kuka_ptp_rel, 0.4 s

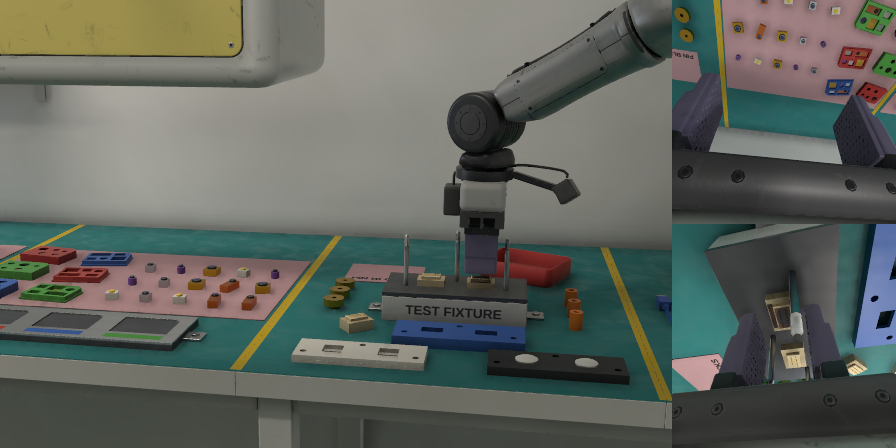R joints 79 50 -115 104 73 -60 -30, 460 -274 72, 0 0 -100, -100 0 0, 35. L joints 81 34 -82 116 85 -96 80, 448 107 295, 0 0 -100, 0 100 0, 94. Torso joints 401. Base. Camera -658 -294 369, 96 18 -22, 18 -98 0

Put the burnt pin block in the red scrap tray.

R: PTP_REL {A1 -1.08, A2 -0.42, A3 -0.11, A4 -1.01, A5 -0.61, A6 0.87, A7 -0.10}
